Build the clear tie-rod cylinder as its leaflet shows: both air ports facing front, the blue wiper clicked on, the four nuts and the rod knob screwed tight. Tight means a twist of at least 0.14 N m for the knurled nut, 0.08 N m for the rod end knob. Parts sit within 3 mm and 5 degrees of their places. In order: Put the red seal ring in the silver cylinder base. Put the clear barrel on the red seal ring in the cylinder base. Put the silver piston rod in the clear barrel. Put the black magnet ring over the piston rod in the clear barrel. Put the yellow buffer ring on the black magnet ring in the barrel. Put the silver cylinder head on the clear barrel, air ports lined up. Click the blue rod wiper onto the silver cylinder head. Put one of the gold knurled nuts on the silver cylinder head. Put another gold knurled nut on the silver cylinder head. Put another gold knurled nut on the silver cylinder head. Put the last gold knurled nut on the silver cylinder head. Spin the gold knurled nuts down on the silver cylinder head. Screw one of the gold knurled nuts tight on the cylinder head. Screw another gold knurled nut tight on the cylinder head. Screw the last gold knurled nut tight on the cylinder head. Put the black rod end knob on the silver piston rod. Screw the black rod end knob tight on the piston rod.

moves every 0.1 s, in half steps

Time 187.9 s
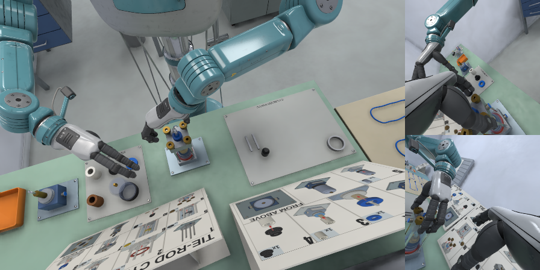C563 R439616295546588489571456445096t515488623i521606624m504606625e373580377 L465627315501600501596499528077t526503624i521411625m504411625e547579362

L535496382
L540502433t494496500
L544496485t491492500
L525502550t497497500
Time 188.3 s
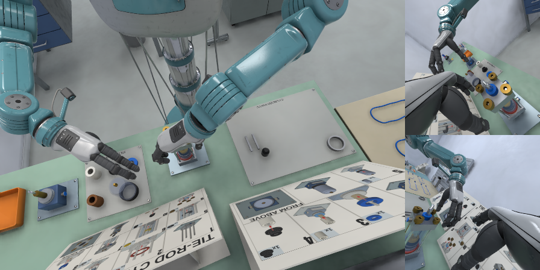C563 R439616295546588489571456445096t515488623i521606624m504606625e373580377 L473627304500600500596500528069t514495624i521411625m504411625e547575358

L495502592t500499500
L473506612t501501500e533514539
L464506616
L456500569
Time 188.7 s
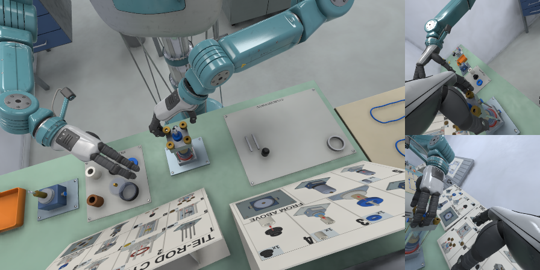C563 R439616295546588489571456445096t515488623i521606624m504606625e373580377 L467627325500600500596500528072t515496624i521409625m503408625e553578365

L454500516
L479498448
L509498406
L527498388
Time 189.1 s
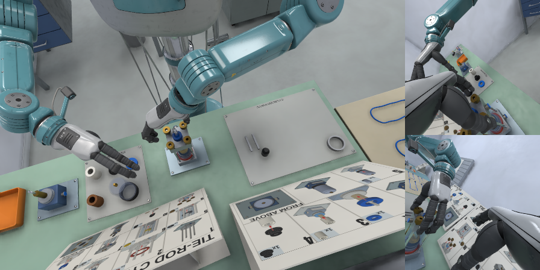C563 R440616295546588489571456445096t515488623i521606624m504606625e373580377 L465627316501600501596499528077t528502623i521411625m504411625e547579362

L532496381t491495501
L517502427t492495500
L503496465t491492500
Lt495497500
